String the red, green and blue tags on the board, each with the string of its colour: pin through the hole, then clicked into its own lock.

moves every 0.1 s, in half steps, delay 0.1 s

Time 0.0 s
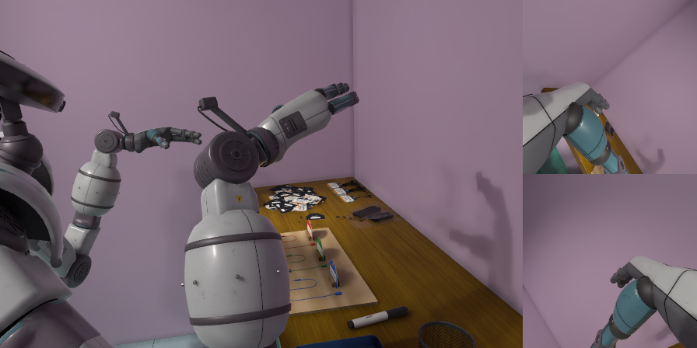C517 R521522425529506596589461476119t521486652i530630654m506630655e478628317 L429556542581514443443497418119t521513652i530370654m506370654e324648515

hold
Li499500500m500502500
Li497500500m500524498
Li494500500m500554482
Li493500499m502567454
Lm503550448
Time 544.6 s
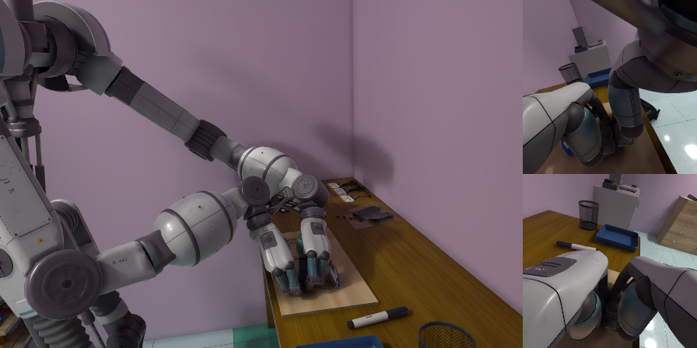C517 R510631439532594512506510401000t523547634i528568636m509556578e402587386 L514634438474594479473514595000t523450631i528435636m509445582e447559551

Rt500505498i500496498 Lt501509502m500500507
Rm500500501 Lt500507502i499497500
hold
Rm500499501
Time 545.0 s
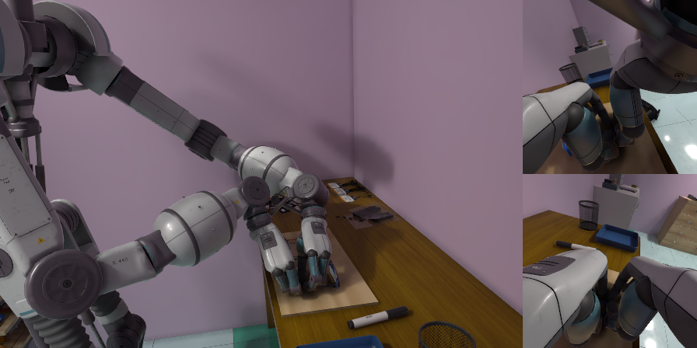C517 R510631439531594512506510401000t523548634i527568636m509556578e402586386 L515633438474594479473514595004t525459632i527423635m509446593e447558551

hold
Rt500505497
Rt500506497i501495497 L501504502t499503502
Ri501494497
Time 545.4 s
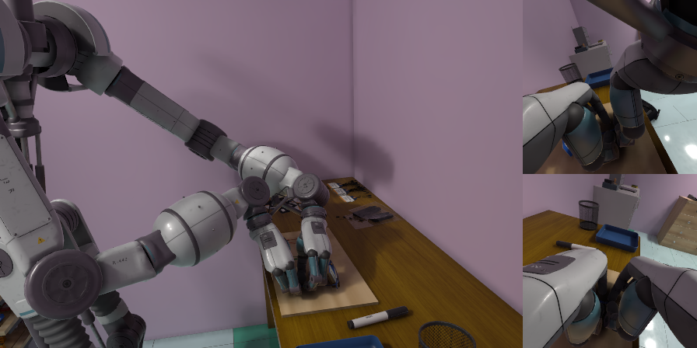C517 R510631439531594512506510401000t523548634i527568636m509555579e402587386 L515633438474594479473514595006t525460633i526423635m509446593e448558551

Rt501507496i502493496 Lt498503502
Rt501508496i502492496
Rt501509495m500501499
Lt498502502
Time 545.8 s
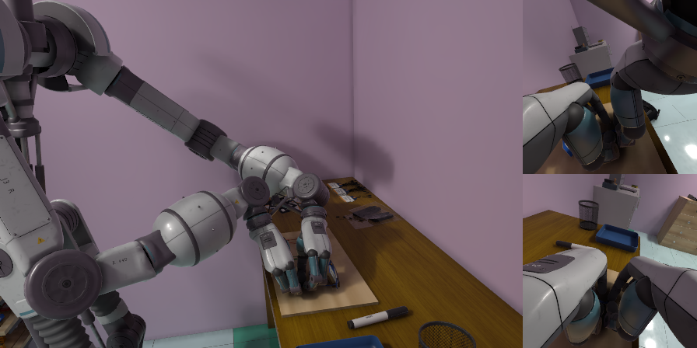C517 R510631439531594512506510401000t523548633i528568636m509555579e402587386 L515633438474594479473514595006t525461633i526423635m509446593e448558551

Rt500505497i500495497 L502504504
Rt500502499i500498499m500499500 L502502504
Rt500499500i500501500m500499501
R500504500 L501500502t498502501
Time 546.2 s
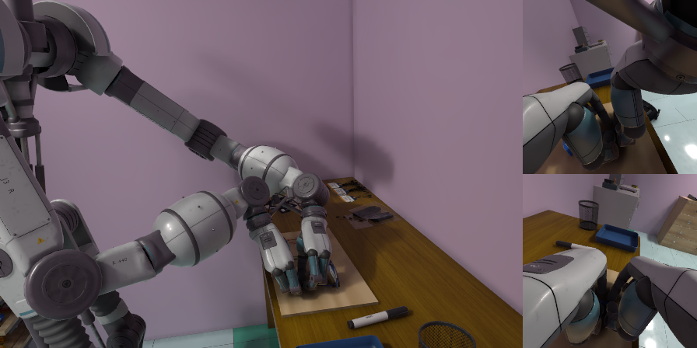C517 R510631439531594512506510401000t523548633i528568636m509556578e402587386 L515633438474594479473514595005t524460634i526423635m509446593e448558551

Rt500498500 L501498502
Ri500502500 L501494502
R500498500t500496500i500504500 L501490502t499501500
R500494500t501494500i499509500m500499504 L501488502t501499499
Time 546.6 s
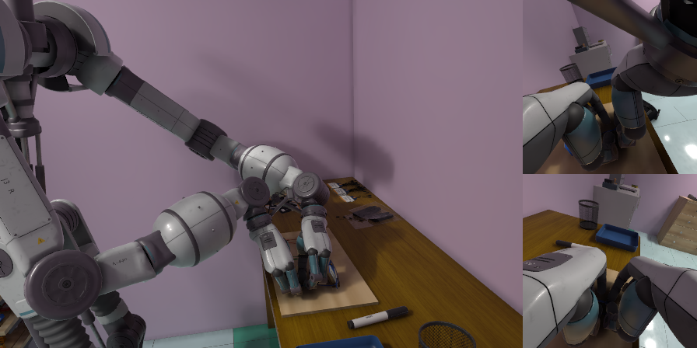C517 R510631439531594512506510401000t523546633i528569636m509555579e402587386 L515632439474594479473514595007t523462634i526423635m509446593e448558552

R498490501t501491500i498510500m500500507 L500488500t501498499
R496486500i498508500m500500507 L500484500e508488507
R496480500m499500508 L500480500
R495472498m499500506 L500476500
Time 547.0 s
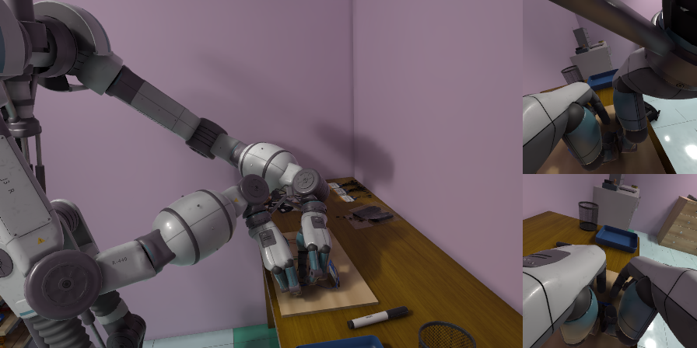C517 R509629439531594512506510401008t524538633i526579636m509555585e402587386 L515629439474594479473514595005t523460634i526423635m509446593e448557553

R493468499m500500505e503496489 L496480502501500502500
R491468500 L497480504
R493472499 L498480501
R495484498 L498490501
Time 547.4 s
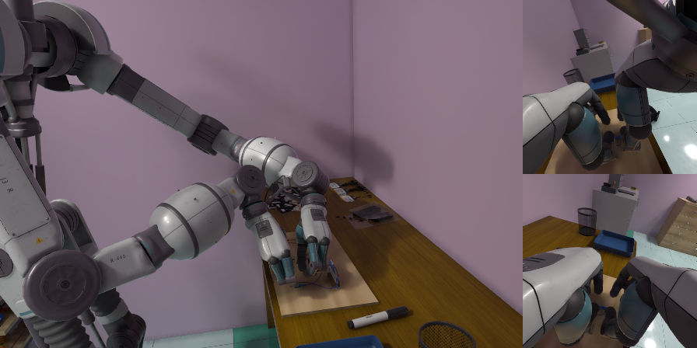C517 R508622439532594512506511401011t524536633i526581636m509555592e403586384 L515624439474594479473513595005t524460634i526423635m509446593e449554556

hold
hold
hold
Rm500500501
hold
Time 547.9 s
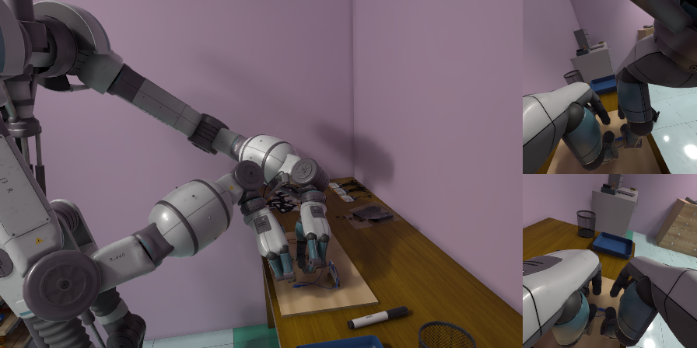C517 R507620438531594512506511401011t524536633i526581636m509555592e403586384 L515623439474594479473513595005t524460634i526423635m509446593e449554556

R495494498t500497500i499503500 L499496498t501504500i500496500
R482480492t500493500i499506499 L499490498t501507500i499493500
R469468485499496498500t501490501i499509499 L496478502t501510500i499490500
R460460476496492497500t500489502i498510501 L493466504t500511500i499489500
R463460472495484496500t500493501i499507501e480490441 L489460513499498498500t499511501i498490501
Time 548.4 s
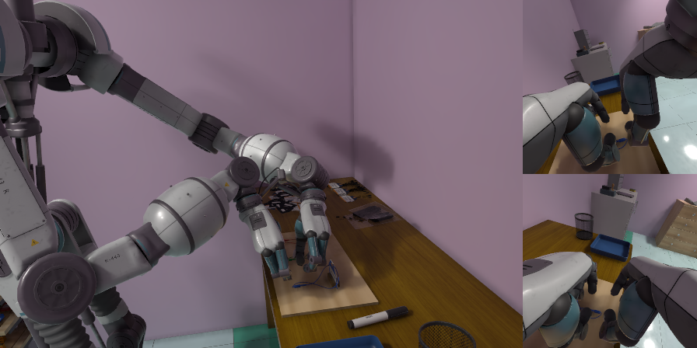C517 R505618437532594512506510401017t524532633i525585635m509555593e401586381 L515622439474594479473513595012t524465634i526419635m509446593e450553557

R473468471493476495500e482482428 L481462528497492499500i499493501
R480476472490470494500e483476425 L475468543497490499500t500504501
R485478472490468494500 L475470547497488499500
R485478472490468494500 L474472550497488499500
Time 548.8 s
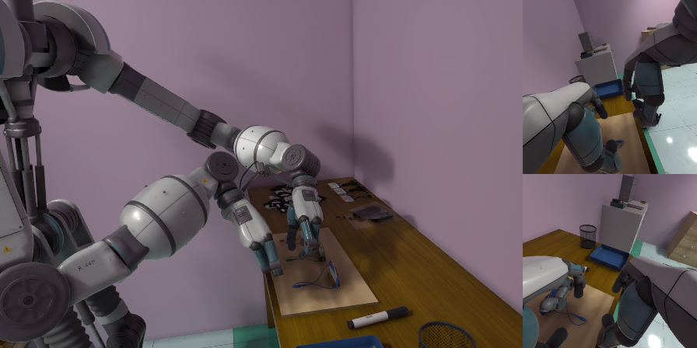C517 R498609430534593512523504403030t524523635i524593636m509555593e397583367 L511613444476594477469515594030t524477634i524407636m509446593e447551567

R484478470490468494500 L472476549497488499500
R484478470491468491500 L474474548496490497500
R484478470491468491500e475456418 L474474548496490497500e466480564
R484478470492468493500e477452419 L472476549497488499500
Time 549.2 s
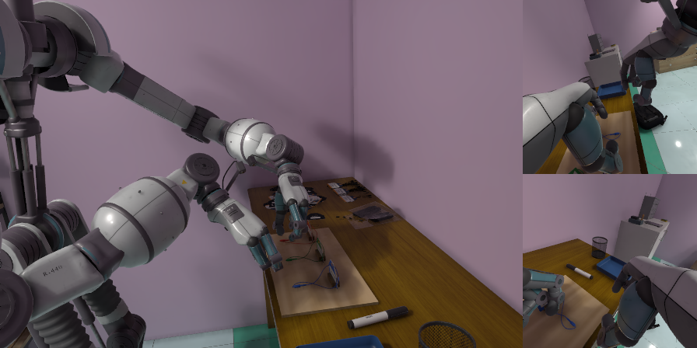C517 R495604424536592513545495411030t524523635i524593636m509555593e392576352 L505607454480594474461517591030t524477635i524407636m509446593e439548581

R484476470492468493500e475450423 L474474550497488499500
R484478470492468493500e471448425 L474478545497490499500
R484476470491468491500e471442425 L479478541497490499500
R486480474492472493500 L483482532499492498500
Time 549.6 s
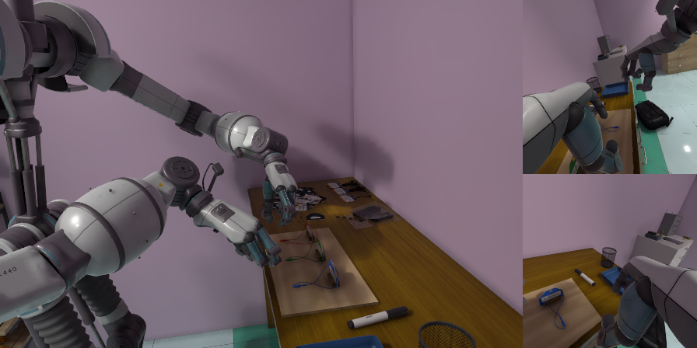C517 R492600419537592515562487423030t524523635i524593636m509555593e387566335 L500602463484594471455519587030t524477635i524407636m509446593e431544594

R490484481494478494500 L487488523499496498500
R493492488496486497500 L493496513
L498498505
R499500498500498500500
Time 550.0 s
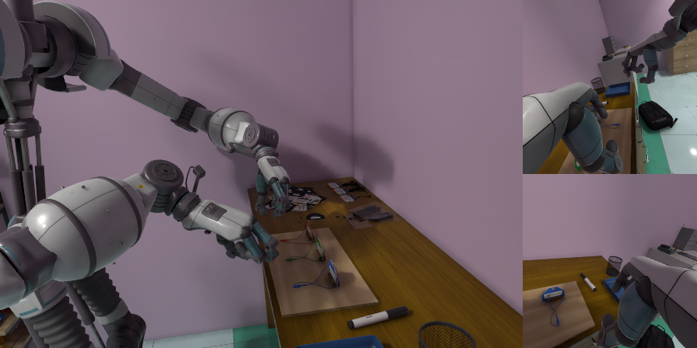C517 R489596414539591516575479437030t524523635i524593636m509555593e383557325 L497599470487594469451521584030t524477635i524407636m509446593e426541600

hold
L500502500500498500500
hold
hold
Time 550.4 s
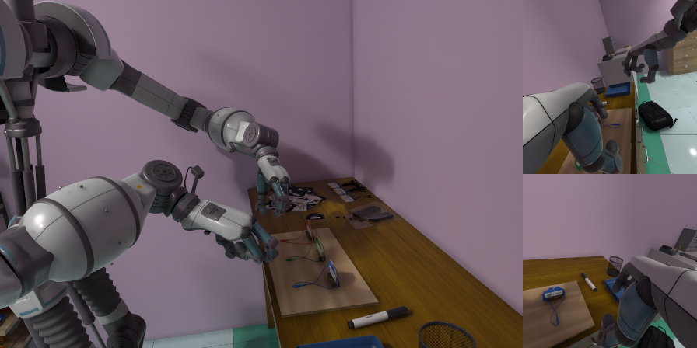C517 R489596414539591517576479438030t524523635i524593636m509555593e382556324 L497598470487594469450521584030t524477635i524407636m509446593e426541600

hold
hold
hold
hold
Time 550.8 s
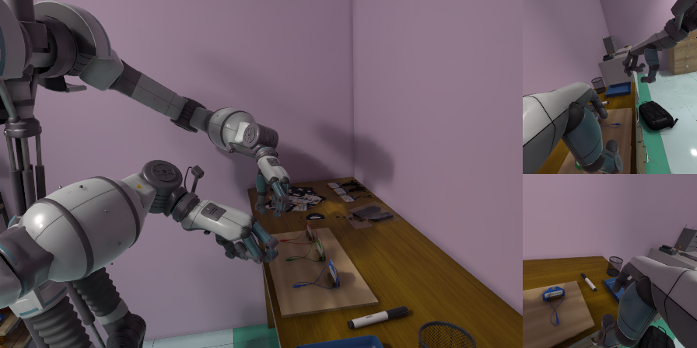C517 R489596414539591517576479438030t524523635i524593636m509555593e382556324 L497599470487594469450521584030t524477635i524407636m509446593e426541600

hold
hold
hold
hold
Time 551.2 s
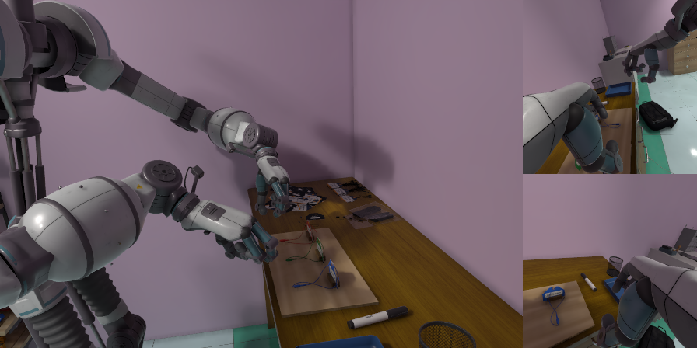C517 R489596414539591517576479438030t524523635i524593636m509555593e382556324 L497599470487594469450521584030t524477635i524407636m509446593e426541600

done
